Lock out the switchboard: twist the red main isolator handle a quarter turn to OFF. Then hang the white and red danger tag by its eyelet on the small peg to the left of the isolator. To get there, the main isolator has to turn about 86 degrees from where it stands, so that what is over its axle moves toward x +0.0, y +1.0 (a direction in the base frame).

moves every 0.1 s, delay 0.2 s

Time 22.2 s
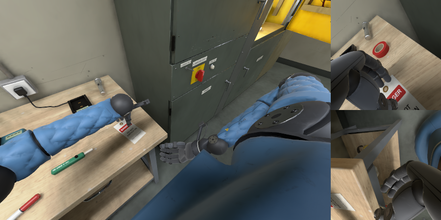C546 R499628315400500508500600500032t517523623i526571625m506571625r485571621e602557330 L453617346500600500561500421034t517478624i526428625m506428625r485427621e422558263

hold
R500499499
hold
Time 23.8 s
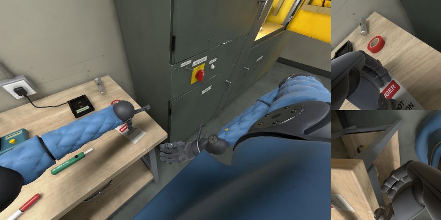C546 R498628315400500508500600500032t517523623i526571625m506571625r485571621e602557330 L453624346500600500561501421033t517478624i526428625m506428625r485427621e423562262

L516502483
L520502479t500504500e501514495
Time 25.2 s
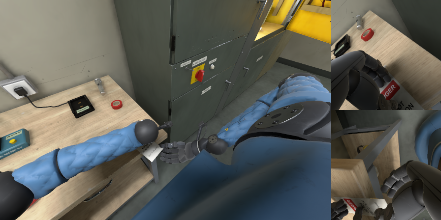C546 R498628315400500508500600500032t517523623i526571625m506571625r485571621e602557330 L474624327500600500561500421035t516480623i526428625m506428625r485427621e425569261

Lt501502501i500499500
R499499499t500505500i500495500m500495500r500495500 L501498497t501501501
R496499498e496501504 L501489497
R493499497i500495500m500495500 L498479497t500499500
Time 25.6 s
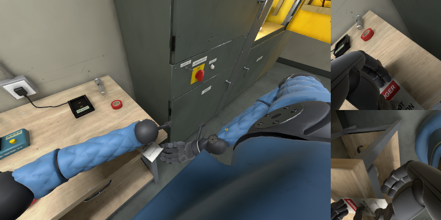C546 R498628315400500508500600500032t517523623i526571625m506571625r485571621e602557330 L474624327500600500561500421036t516481623i526428625m506428625r485427621e425569261

R491498496t500504500i500495500m500495500r500496500 L494471496t500497500
R491499495t500499500i500499500m500499500 L487469492
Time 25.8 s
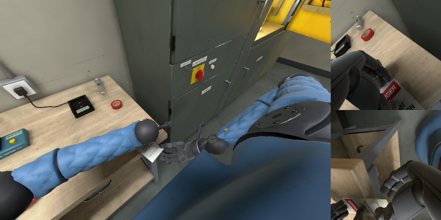C546 R498629315400500508500600500025t517526623i525568625m506568625r486568621e601558330 L474623326500600500561500421037t517482624i526428625m506428625r485427621e425568261

R489499496t500504499i500498499m500499499 L479470487
R489499497t500501500i500499500m500499500 L474473485t500499499e472481492
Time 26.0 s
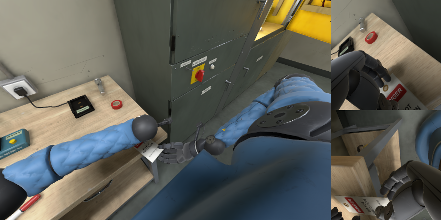C546 R496629315400500508500600500021t517528623i525565625m506565625r486566621e600559331 L473617326500600500561501421036t517481624i526428625m506428625r485427621e423565261

R491499496i500499500m500499500 L476477486e474478492
R493499497t500505499i500497500m500498500 L480481488e479482492
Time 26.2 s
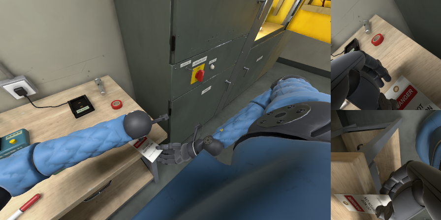C546 R493629314400500508500600500020t517528623i525564624m506565624r486564621e598561332 L469611323500600501561501421035t517479624i526428625m506428625r485427621e418562260

R494498497t501511497i499493498m500496499 L485485490e483482493
R496499498500499500500t499500500i500501500m500499500 L489490493e488483496
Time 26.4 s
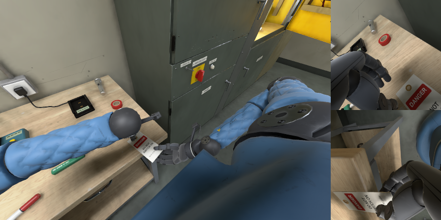C546 R492629314400500508500600500018t517530623i525563624m506564624r486564621e597562333 L464605320500600501561501421034t517478623i526428625m506428625r485427621e412557258

R498499498i500502501 L495495496e494490498
Rt499494502i500504501m500502501
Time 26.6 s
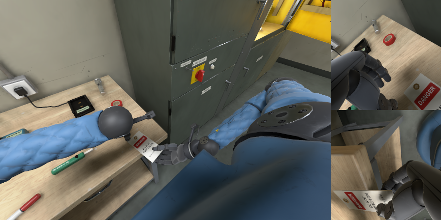C546 R490629313400500508500600500011t517534622i525561624m506562624r486564621e596563333 L460602318500600501561501421034t517479623i526428625m506428625r485427621e408553256

L500498499
Rt500503500i500496500m500495500r500496500
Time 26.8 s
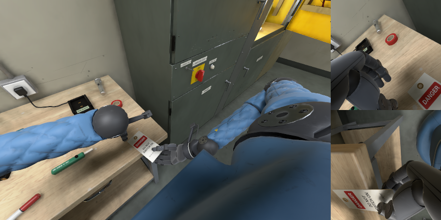C546 R490628313400500507500600500012t517533623i525562624m506562624r486564621e595564333 L459601318500600501561501421034t517479623i526428625m506428625r485427621e407551256

Rt500505500
Rt500505500i500496500m500494500r500495500
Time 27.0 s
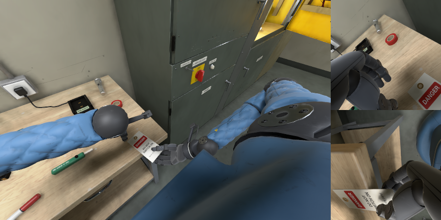C546 R490629313400500507500600500016t516531623i525563624m506563625r486564621e595564333 L459601318500600500561500421034t517479623i526428625m506428625r485427621e407551256

Rt500504500i500495500m500495500r500495500
Rt500504500i500495500m500495500r500495500
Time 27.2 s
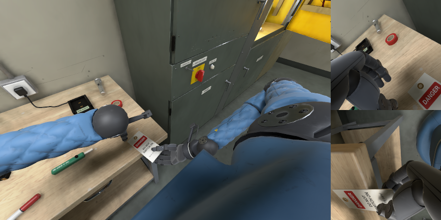C546 R490629313400500507500600500010t516533623i525560625m506559625r486561621e595564333 L459601318500600500561500421034t517479623i526428625m506428625r485427621e407551256

Rt500504500i500495500m500495500r500495500
Rt500504500i500495500r500495500
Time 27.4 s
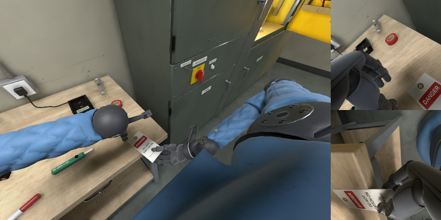C546 R490629313400500507500600500005t516536623i524558625m506556625r486558621e595564333 L459601318500600500561500421034t517479623i526428625m506428625r485427621e407551256

Rt501500500i500499500m500499500r500495500
Rt501505498i500498498m500498498r501494500
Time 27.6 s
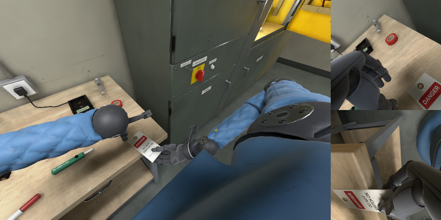C546 R490629313400500507500600500000t516538624i524555625m506553625r487555621e595564333 L459601318500600500561500421034t517479623i526428625m506428625r485427621e407551256

Rt501510496i500496497m500497497
Rt501514495i500494498m500497498r500498499
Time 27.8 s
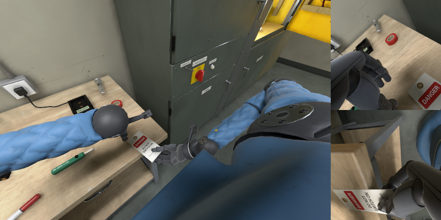C546 R490629313400500507500600500000t516538624i524553625m506553625r487552621e595564333 L459601318500600500561500421034t517479623i526428625m506428625r485427621e407551256

Rr500497499
hold
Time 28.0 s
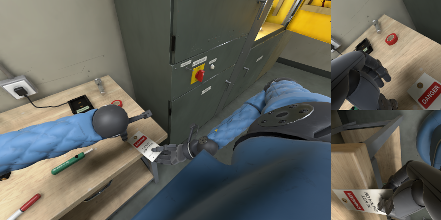C546 R490629313400500507500600500000t517538623i524553624m506552624r487550622e595564333 L459601318500600500561500421034t517479623i526428625m506428625r485427621e407551256

Rt502512496i500496498
Rr500496498
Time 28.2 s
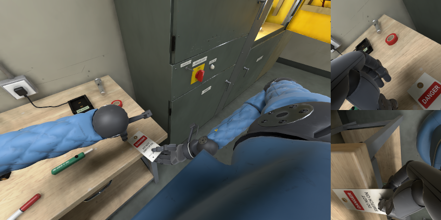C546 R490628313400500507500600500000t516539623i524552624m506552624r487550621e595564333 L459601318500600500561500421034t517479623i526428625m506428625r485427621e407551256

hold
hold
hold
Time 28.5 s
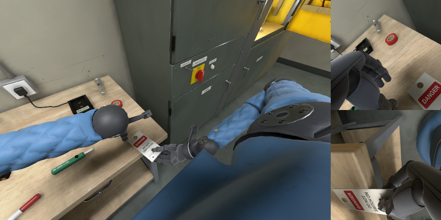C546 R490628313400500507500600500000t517539623i524552624m506552624r487550621e595564333 L459601318500600500561500421034t517479623i526428625m506428625r485427621e407551256

hold
L500498497
hold
L500498498
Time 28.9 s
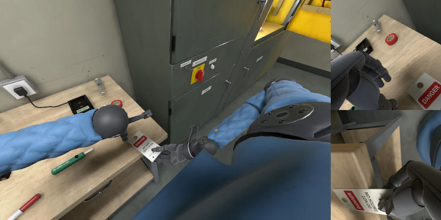C546 R490628313400500507500600500000t517539623i524552624m506551624r487550621e595564333 L459601318500600500561500421034t517479623i526428625m506428625r485427621e407551256

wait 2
R502489497503502502500
R504478496506503505500
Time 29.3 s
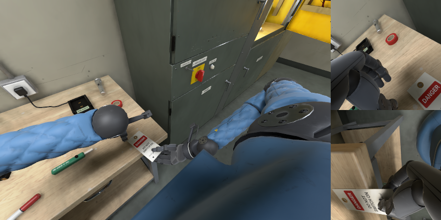C546 R490628313400500507500600500000t517539623i524552624m506551624r487550621e595564333 L459601317500600500561500421034t517479623i526428625m506428625r485427621e407551256

R508472500509504507500r500498499
R513473507511505508500t501511496i500494498
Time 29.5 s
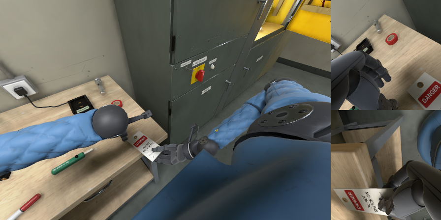C546 R490627313400499508499600502000t517539623i524553624m506551624r487549621e596563333 L459601317500600500561500421034t517479623i526428625m506428625r485427621e407551256

R520481522512505509500
R527490534512505510500m500499500
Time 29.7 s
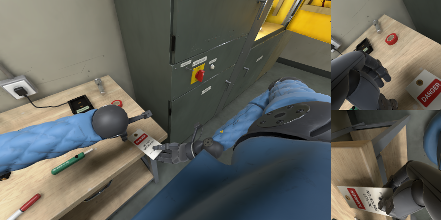C546 R492621313401493511494600508000t517540623i524553624m506551624r487548621e598562332 L459601317500600500561500421034t517479623i526428625m506428625r485427621e407551256

R531495540512505510500
R531496540512505509500
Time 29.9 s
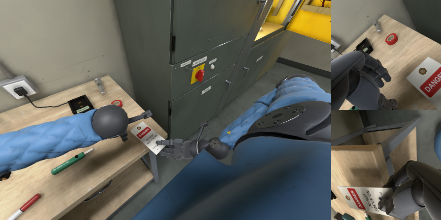C546 R496616318402486514488598517000t517540623i524554624m506551624r487548621e602557330 L459601317500600500561500421034t517479623i526428625m506428625r485427621e407551256

R531496540512505509500
R530496540512505510500
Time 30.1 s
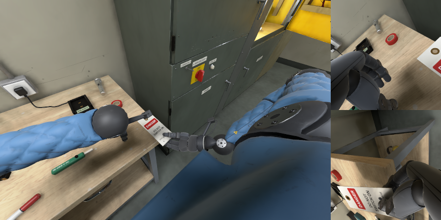C546 R503615327404478516482595526000t517540623i524554624m506552624r487548621e605552328 L459601317500600500561500421034t517479623i526428625m506428625r485427621e407551256

R530496540512506510500
R531496540511506509500
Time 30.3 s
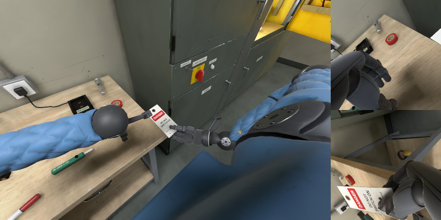C546 R510615336406470517477591535000t517540623i524554624m506552624r487548621e607549327 L459601317500600500561500421034t517479623i526428625m506428625r485427621e407551256

R531496540511505509500
R530496541512505509500
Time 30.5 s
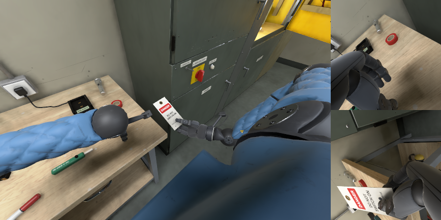C546 R516614345410461518472585544000t517540623i524554624m506552624r487548621e607549327 L459601317500600500561500421034t517479623i526428625m506428625r485427621e407551256

R530496541512506509500
R530496541512506509500
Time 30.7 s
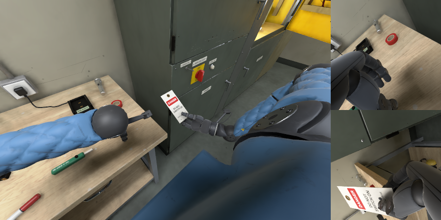C546 R523613354413454517468579552000t517540623i524554624m506552624r487548621e607549327 L459601317500600500561500421034t517479623i526428625m506428625r485427621e407551256

R530496540511506509500
R529496540511506509500e487520507
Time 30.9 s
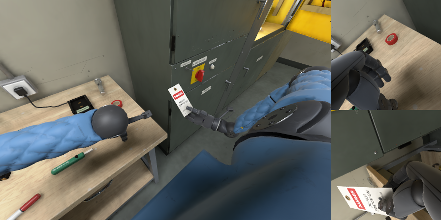C546 R530612364417446516466572561000t517540623i524554624m506552624r487548621e606552327 L459601317500600500561500421034t517479623i526428625m506428625r485427621e407551256

R527496537510506508500
R523496533509505507500
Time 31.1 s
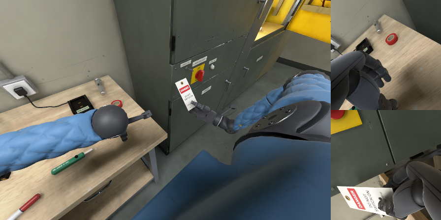C546 R537611373422440514463564568000t517540623i524554624m506552624r487548621e604555328 L459601317500600500561500421034t517479623i526428625m506428625r485427621e407551256

R518497525507504506500
R513497517505503504500
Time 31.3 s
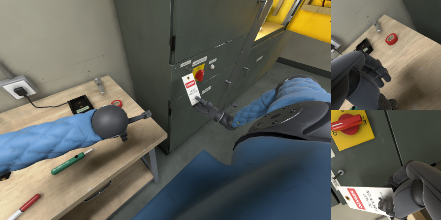C546 R543610381426434512462556574000t517540623i524554624m506552624r487548621e601560330 L459601317500600500561500421034t517479623i526428625m506428625r485427621e406551256

R507498508502502502500
R502498502
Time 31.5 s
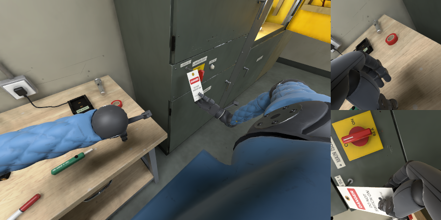C546 R548610387429430510462549578000t517540623i524554624m506552624r487548621e598564330 L459601317500600500561500421034t517479623i526428625m506428625r485427621e406551256

R500498499500501501500
hold
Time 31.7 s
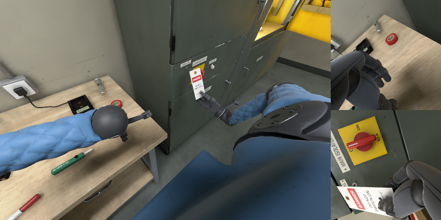C546 R550610390431429509462547580000t517540623i524554624m506552624r487548621e597566330 L459601317500600500561500421034t517479623i526428625m506428625r485427621e406551256

hold
R499497501
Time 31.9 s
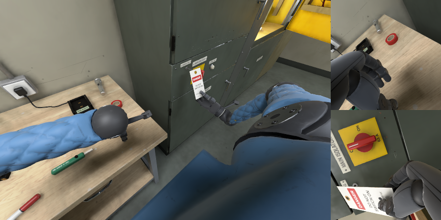C546 R550610390431428510462547580000t517540623i524554624m506552624r487548621e597566330 L459601317500600500561500421034t517479623i526428625m506428625r485427621e406551256

R498496503
R496496505t500511496
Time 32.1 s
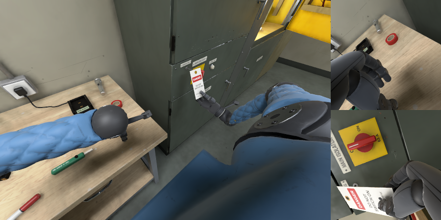C546 R550610390431428510462547580000t517540623i524554624m506552624r487548621e597566330 L459601317500600500561500421034t517479623i526428625m506428625r485427621e406551256

R495498506
R494499506
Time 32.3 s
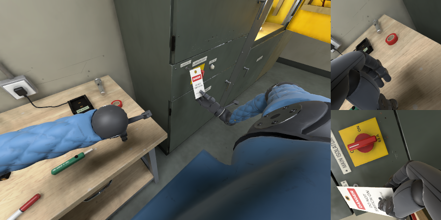C546 R549609391431428510462547580000t517540623i524554624m506552624r487548621e597566331 L459601317500600500561500421034t517479623i526428625m506428625r485427621e406551256

R494499505
R493499505
